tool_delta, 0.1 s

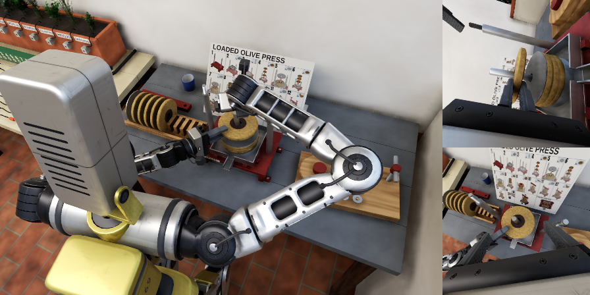R -9 656 624, -6 82 57, 99 0 10, 110. L -68 810 657, 86 7 51, -6 100 -3, 14. Base. Camera 999, -8 81 59, 100 9 0

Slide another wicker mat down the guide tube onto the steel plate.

R500500500 L500521505496500500515 B500500500
